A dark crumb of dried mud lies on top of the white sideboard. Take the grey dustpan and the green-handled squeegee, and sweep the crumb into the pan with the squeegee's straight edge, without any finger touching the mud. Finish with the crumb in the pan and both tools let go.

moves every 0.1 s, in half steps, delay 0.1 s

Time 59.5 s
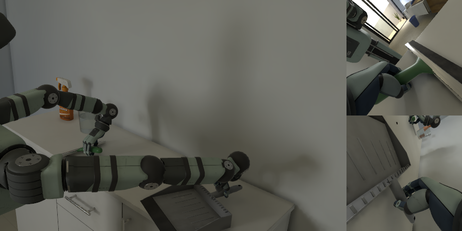C520 R552664516527595515450501587015t514525604i518553605m503553605r489552602e488616460 L419673593500600500565500576000t511467602i517453604m503454603r489451601e385601565

R492496497500502500500t500525490i499486495m501492497r501496499 L496472499t502499500i500504499m500499500
R492496497500504500500t499521493i499489496m501493498r501497499 L497450498500498500500t502500500i500504499
R492494497501506498500t499518495i500490497m501494498 L498424496500494500500t501500500m500498501r500499501
R492494494501508498500t499516495i500492497 L499420494500486500500t500498500i500505499m500499501
R492494494500510500500t499515496m500495498r500498499 L502446494500474500500t500496499
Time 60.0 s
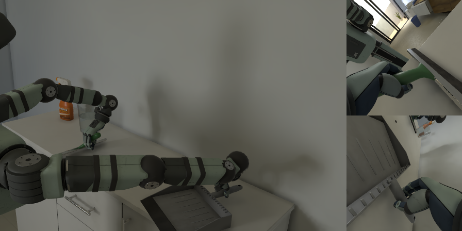C520 R552663516528595514453501588017t513524605i518553605m504553606r490552602e488615458 L419661593500600500563500578003t512470603i518454604m503454604r489450602e383594564

R491494495500512500500t499514496i500493498 L505478494499466502500t501495499m500501500r500501500
R491492498500512500500t499513496i500494498 L506494495499462502500t501494499
R491494495500512500500m500496498 L508500493500462500500t501493498i499505498m500502499r500502499
R491494493500514500500t500513496r500498499 L507498491501462498500
R491492493500514500500i500496499e502484501 L507498491500462500500
